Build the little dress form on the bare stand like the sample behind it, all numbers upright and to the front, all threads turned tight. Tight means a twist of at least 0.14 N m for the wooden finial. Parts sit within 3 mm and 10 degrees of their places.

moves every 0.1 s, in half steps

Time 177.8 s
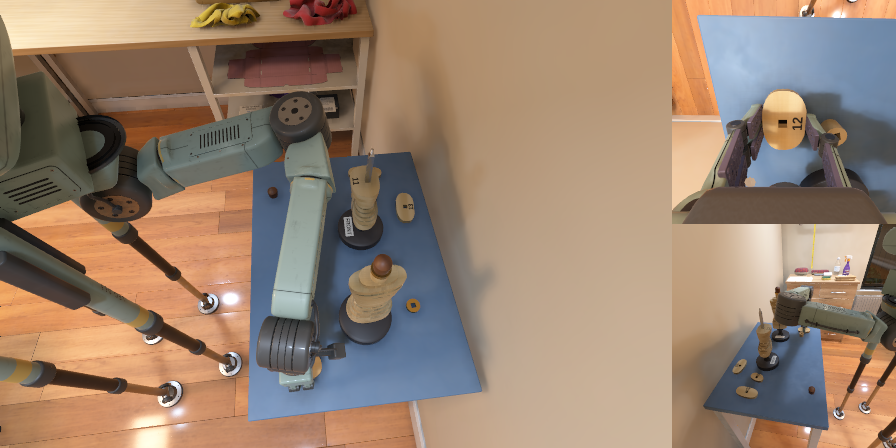C559 R484679272500600500489500599052e487604361

hold
hold
hold
hold
R489482507
R479462514
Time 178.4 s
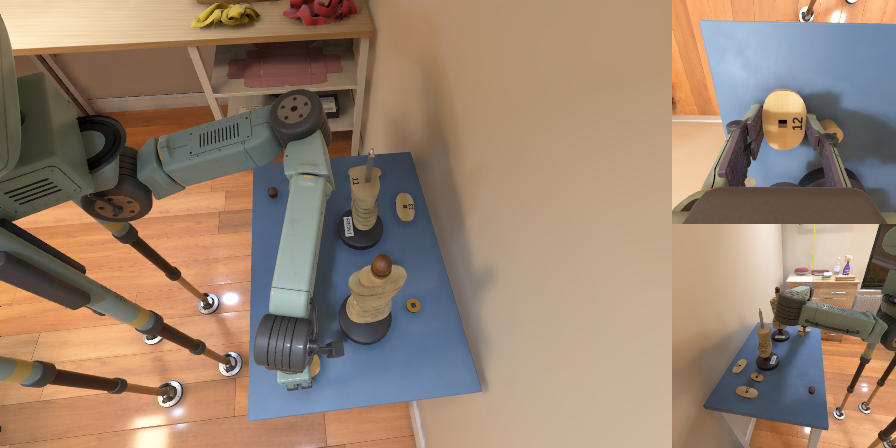C559 R484678272500600500489500599052e486603362

R471442524500494500500
R470428535500486500500
R472412551500476500500e470456553
R477402564502468501500e472478567
R488400575502460501500e467486573
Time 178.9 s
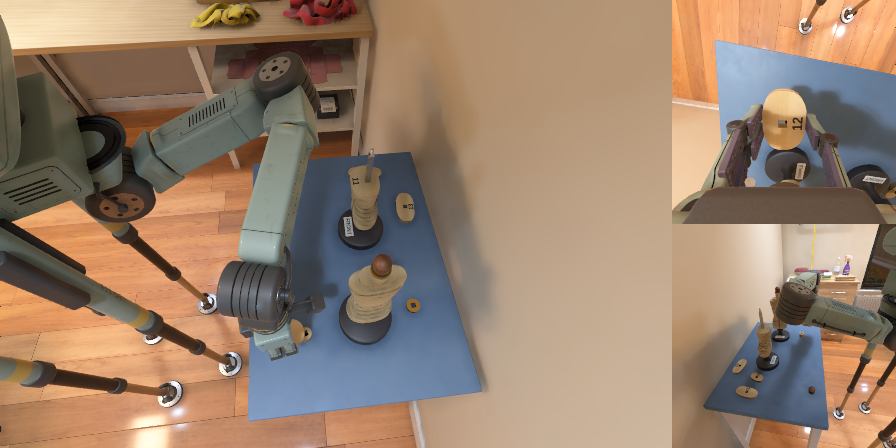C559 R477658283501600499473501596052e480594374

R499402583502452501500e456472577
R508408587500448502500
R517410589500446502500
R525414589502444501500
R530416585502444501500
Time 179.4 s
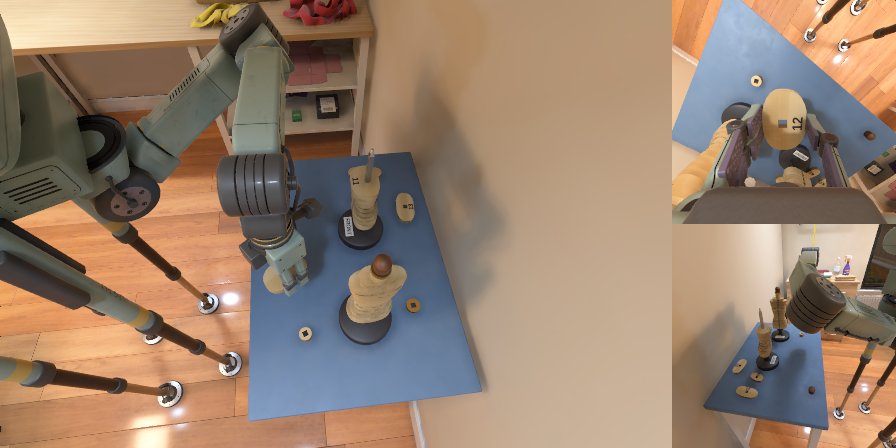C559 R480631308500600500429500571052e466585394

R537414588502440500500e434466550
R541416587500442500500
R549416585500444500500
R554418583502444501500
R564426581502446501500
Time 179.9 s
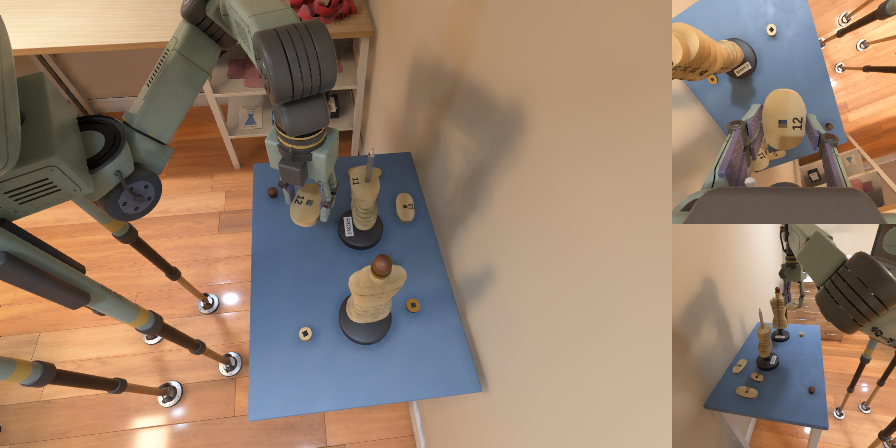C559 R490612327500600500405500532052e450577404

R575434582502450500500e477476500
R581452580501458498500e493488496
R585468579501462498500
R575486567502470500500
R565494553502480500500
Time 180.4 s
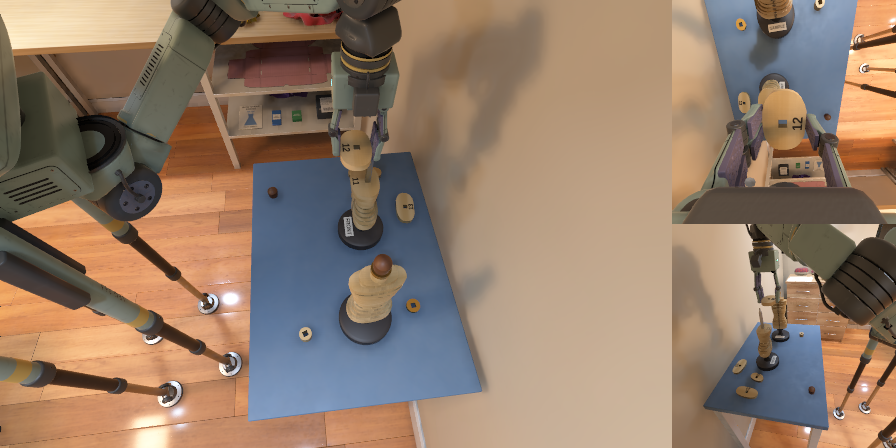C559 R512600349499600500400499493052e448573402

R549502539501490498500
R534504526
R518504514
hold
hold
hold
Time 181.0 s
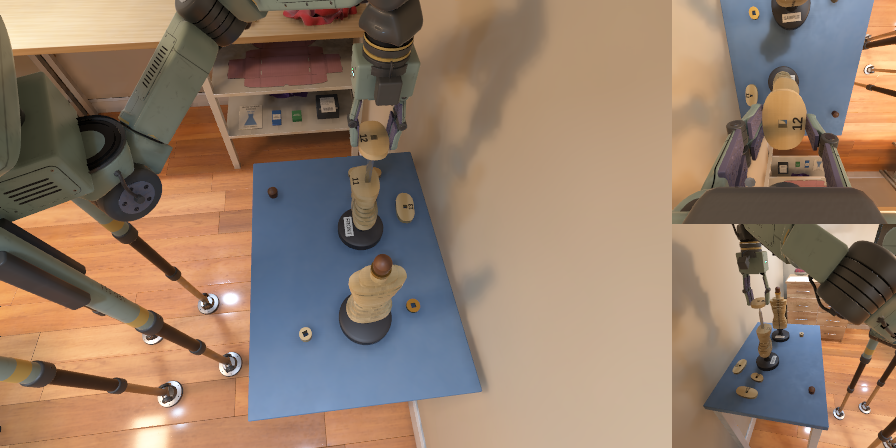C559 R518600353500600501400500491052e450574401

R500512500
R500522502498500500500
R500524502
R500520500
R500520498
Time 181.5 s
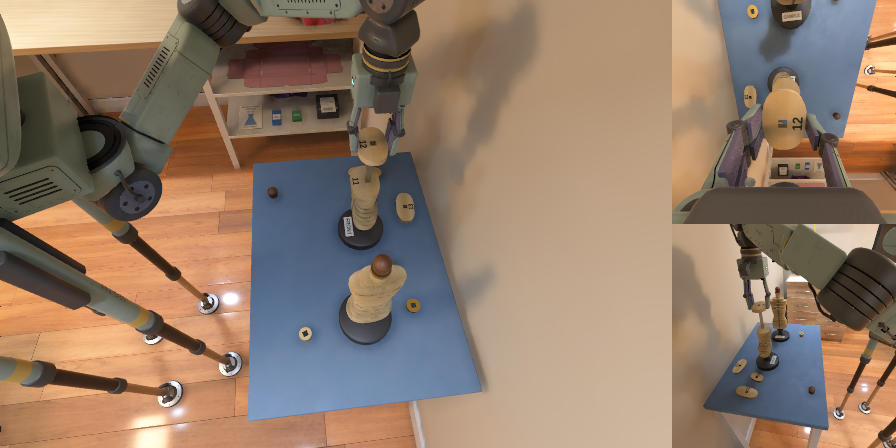C559 R518605354500600500400500491052e449575403

R500520500
R500520500
R500520500
R500526500e504516509
R500534500
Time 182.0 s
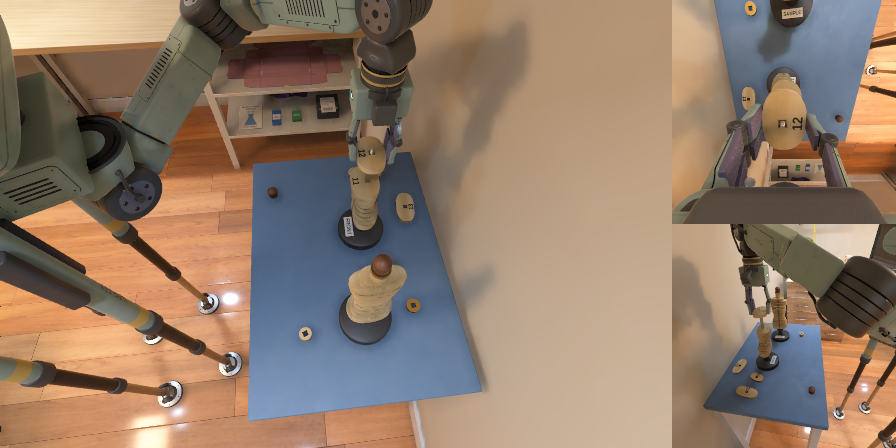C559 R518611354500600500400500491052e450578405

R500546500
R500556500
R500558500
R500550500
R500536500
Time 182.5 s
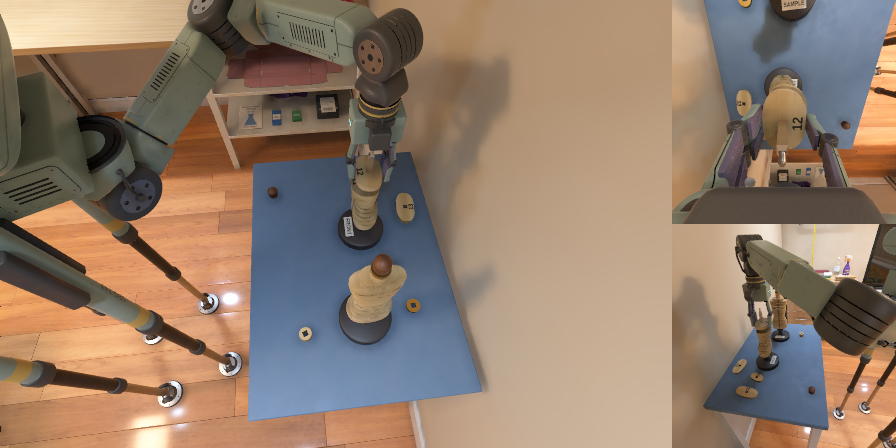C559 R518624353500600500400500491052e450584409

R500524500
hold
R500504500
hold
hold
R500500500500500500514
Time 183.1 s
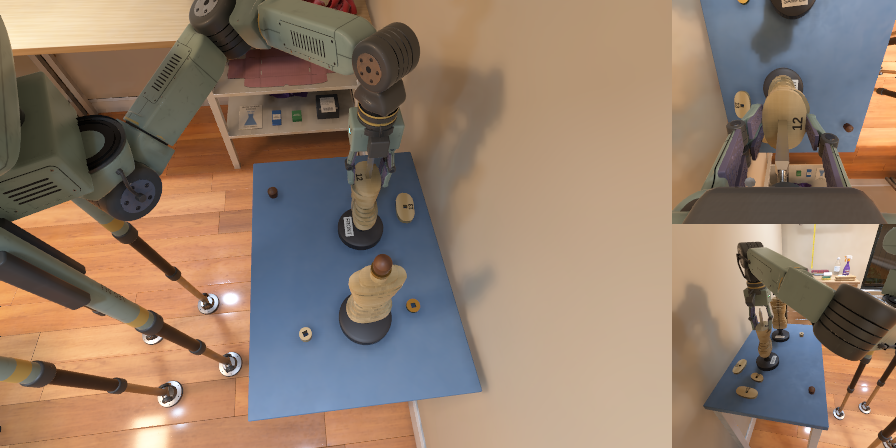C559 R518627354500600500400500491052e450585410

hold
hold
hold
hold
hold
R500494506
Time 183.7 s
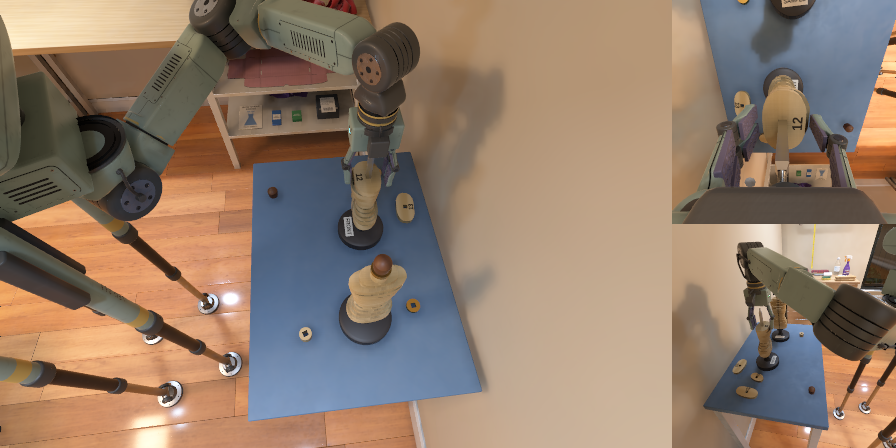C559 R518627354500600500400500491066e450585410

R498482517
R500470531
R501460543500502500500
R507460560
R518468576500502500500
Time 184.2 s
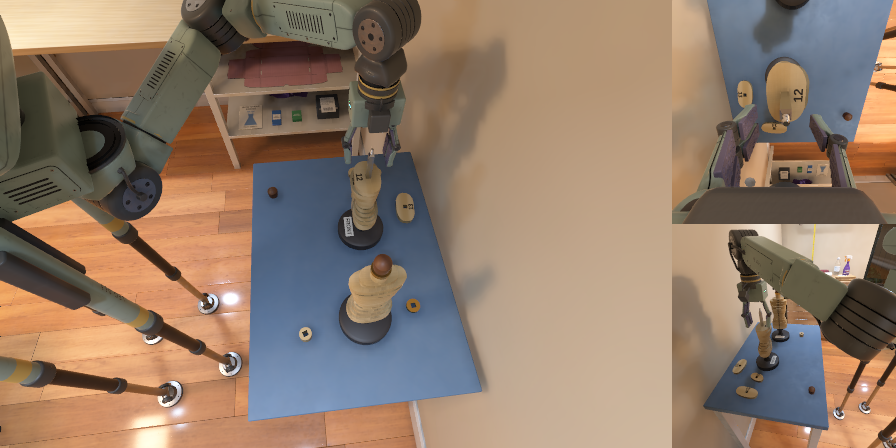C559 R518620363500600500400500492066e446583411

R533494580500504500500e500516508
R546532567500506502500e518532506
R558564547502506501500e531540500
R560580526502506500500
R558588508
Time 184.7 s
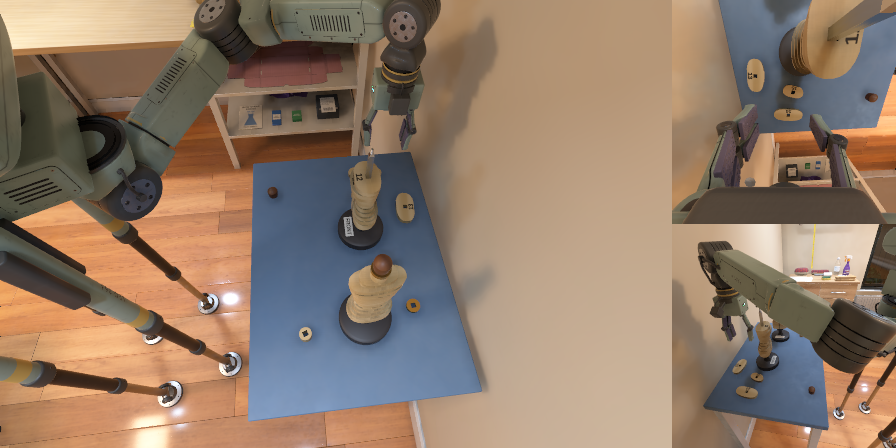C559 R529626378499600500400499495066e451591412

R556590494501506498500
R555592482501506498500
R553594474500506498500
R548590471500504500500
R540586471500504500500
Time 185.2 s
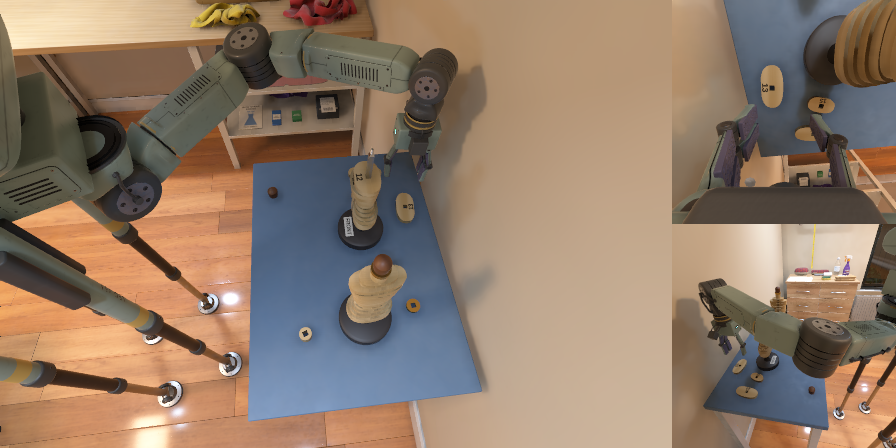C559 R543649375499600500400499500066e461602407

R528578474501504498500
R518566483
R512554489
R504540493
R501524498
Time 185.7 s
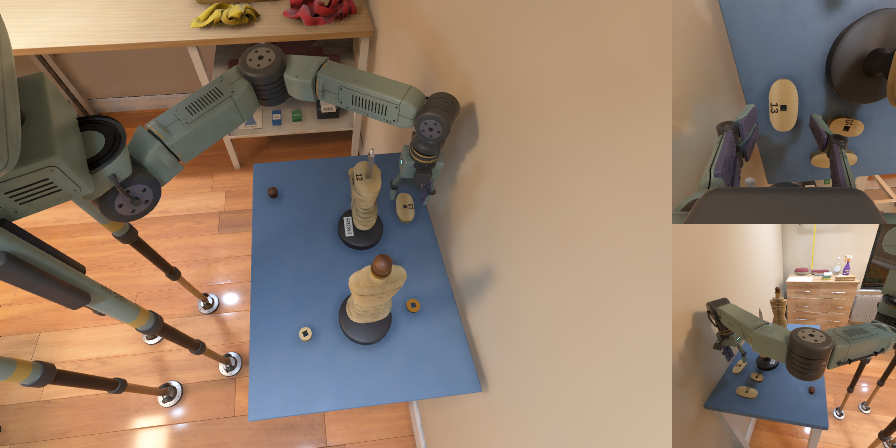C559 R549668370500600500400500502066e466610405

hold
hold
hold
R501516498
R501534498498502500500
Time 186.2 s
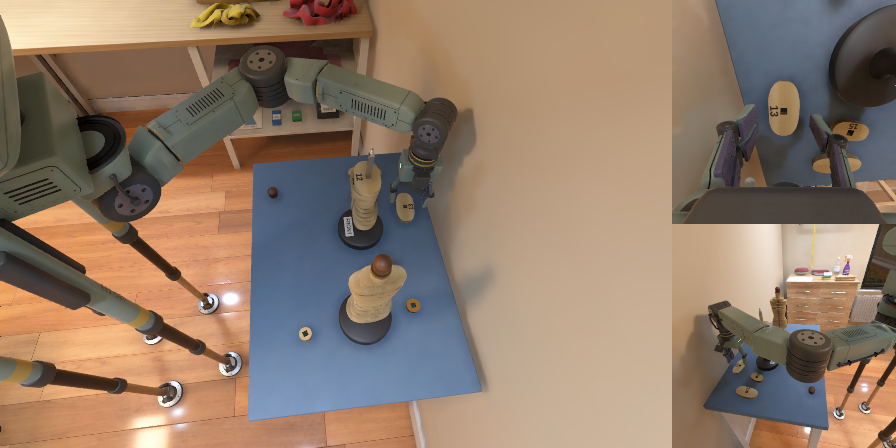C559 R549671370500600500400500502066e466611405

R500542498
R500538500
R500528500
R500520500
hold
